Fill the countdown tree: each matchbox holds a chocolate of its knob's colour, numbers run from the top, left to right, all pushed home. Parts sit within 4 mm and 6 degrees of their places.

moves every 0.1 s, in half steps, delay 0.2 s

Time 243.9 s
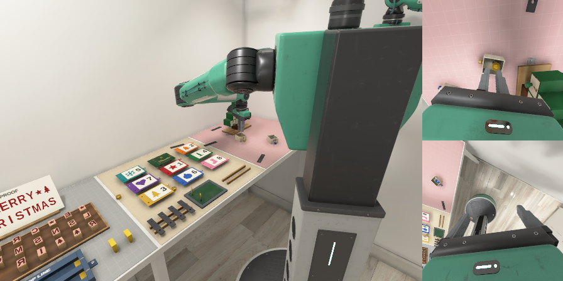C526 R681532500500600500598500479110e737492426 L540633560500600500452500588004e469560501

hold
L500500500498500499500
L500504503494500501500
L500510507487500501500
L499514512480498500500
L500520510482498501500
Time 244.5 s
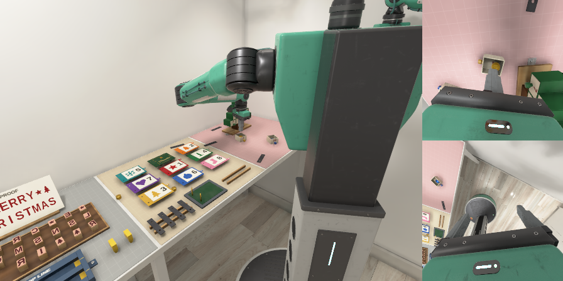C526 R681532500500600500598500479110e737492426 L540633560500600498452502588000e470560501

L500528507489500502500
L499530502494500501500
L498528499
L498520499
hold
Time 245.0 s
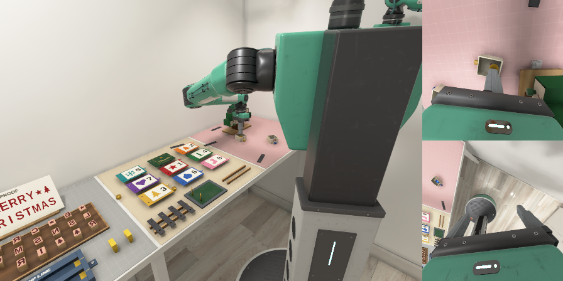C526 R682532500500600500598500479110e737492426 L540641563499599484451513586000e478565505

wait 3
L500500497
L501502496
L500502490
L499500487
L498500486
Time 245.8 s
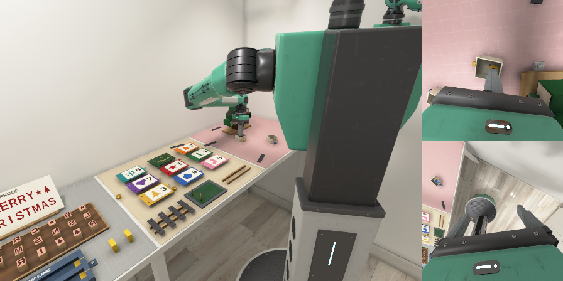C526 R682532500500600500598500479110e737492426 L540642563499599485451513586000e479565505

L498500486
L498500486
hold
L499502494
hold
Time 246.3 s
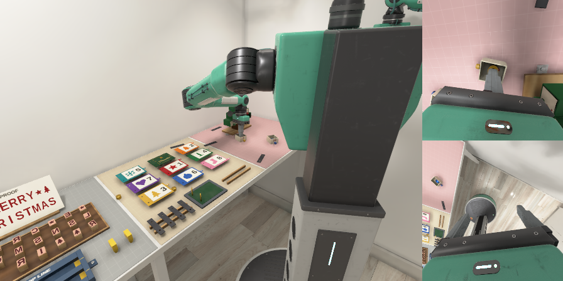C526 R682532500500600500598500479110e737492426 L540642560499599485451513586000e477565503

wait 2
L500492497
L500486497500500500510
L498480499504500501508
L498478499508500499513
L498472499516500499500
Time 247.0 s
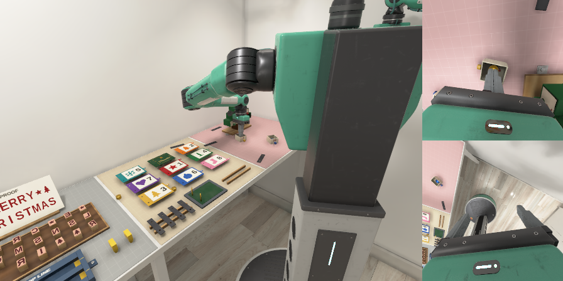C526 R682532500500600500598500479110e737492426 L540641560499599485451513586010e475564503

L497466498518500499521
L497468498516500499500
L498478499513500499508
L500488500
hold
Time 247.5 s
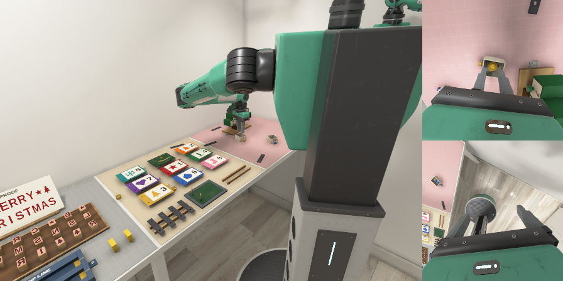C526 R681532499500600500598500479110e737492426 L540634560500600499451501587036e469561500

hold
hold
L501500496499508502530
L500500493496516505500
L500500493496522509500
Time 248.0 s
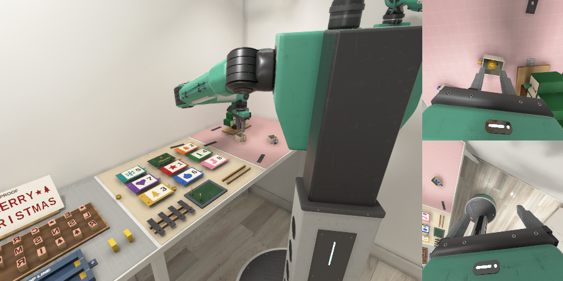C526 R681532500500600500598500479110e737492426 L540633560500600500451500587046e469561500

L499500492496526512500
L500500490496530512500
L500500490495534514500
L502500491497536515500
L502500491498536516500
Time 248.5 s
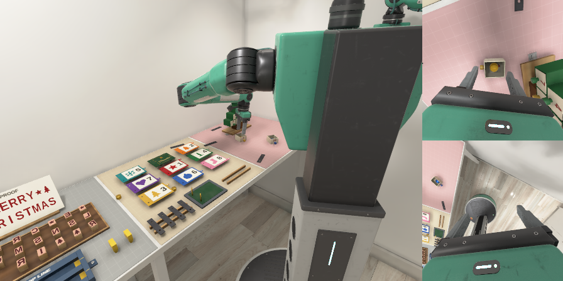C526 R681532500500600500598500479110e737492426 L540634558488599498477500597066e473561503

L502500491499536514500
L500498493499536514500
L498500493499534514500
L500500493501534516500
L502500494504536515500e512490511
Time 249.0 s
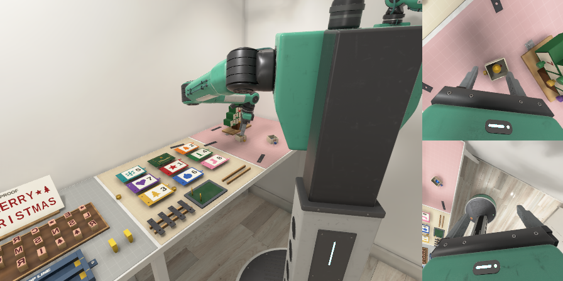C526 R682532500500600500598500479110e737492426 L540634556474597503511500599066e476560506

L502498494505536514500
L502498494505536514500
L502500494505536514500
L502500497507534515500
L502500497508534513500
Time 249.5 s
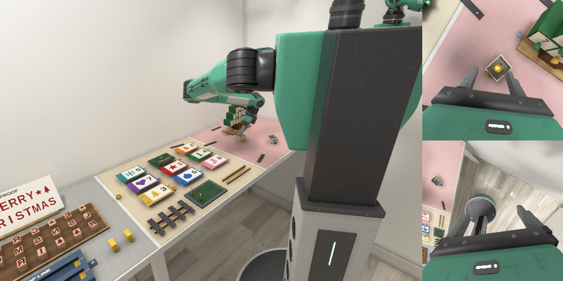C526 R682532500500600500598500479110e737492426 L541634555465592516541500591066e478558507

L504498495509536512500
L504498495509536512500e499486504
L504500495509536512500
L505498496510534510500
L505500496511532508500
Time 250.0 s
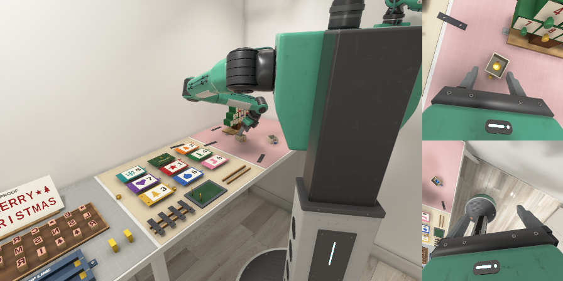C526 R682532500500600500598500479110e737492426 L542634554463585538572500570066e478555508

L505498496510528507500
L504498495508524506500
L502498497508518503500
L501500498504510501500
hold
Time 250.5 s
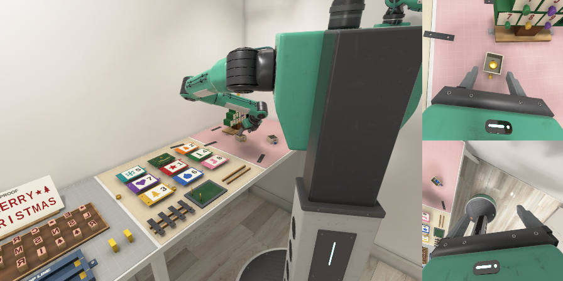C526 R682532500500600500598500479110e737492426 L543634554470579553587500550066e475555507

hold
L498498499
L498500499
L497510500
L495524504499500502500
L492536507e513514502
L492540507e513514502
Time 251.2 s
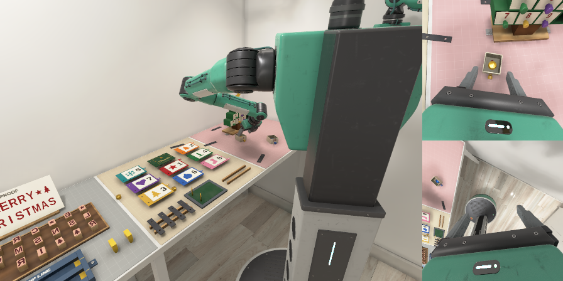C526 R682532500500600500598500479110e737492426 L543636554470579554587500549066e476556507

L495532504e512514501
L496520502e507510500
L497508500
hold
hold
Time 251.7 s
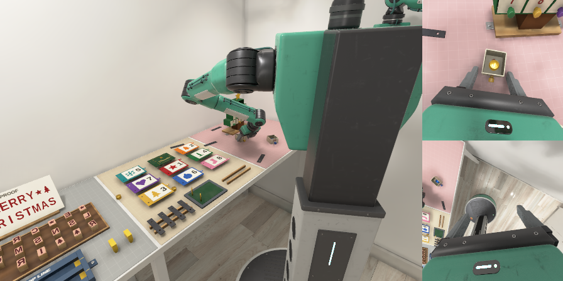C526 R682532500500600500598500479110e737492426 L542645556470579554587501549066e477559507

L500498500500500500477
hold
hold
hold
hold
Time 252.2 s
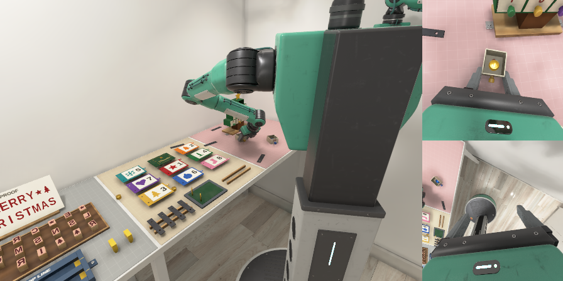C526 R682532500500600500598500479110e737492426 L542645556470579553587501549047e478559507

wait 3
L500484497
L500466497
L502438501501500498500
L507416508501498498500e491460508
L519410524500492500500e513462519
